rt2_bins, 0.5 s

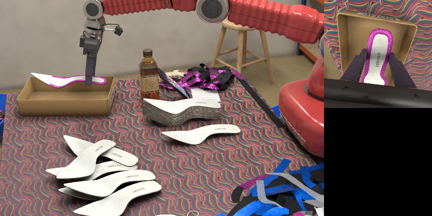R 778 -364 113, 18 -4 -98, 26 97 1, 53. Camera 856 1417 966, -16 -86 -49, -98 21 -3

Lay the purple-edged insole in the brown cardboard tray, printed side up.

0 127 127 109 128 128 128 159
